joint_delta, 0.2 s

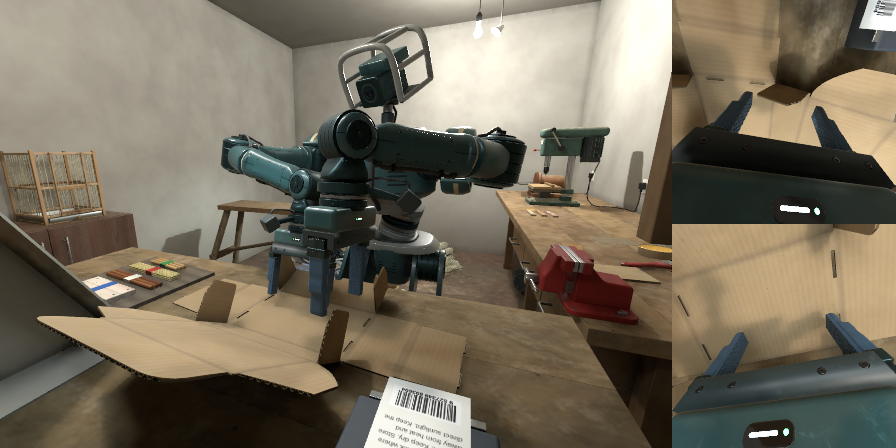R joints 95 14 -103 88 -99 75 -103, 513 -16 33, 24 -1 -97, -2 -100 1, 110. L joints 91 17 -82 55 -98 92 -57, 622 128 109, 12 0 -99, 99 -10 11, 84. Torso joints 326. Base. Camera 971 302 298, -87 -44 -23, -45 89 -1

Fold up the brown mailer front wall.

R500499500499500500500500 L495498499497498495511500 B500500500
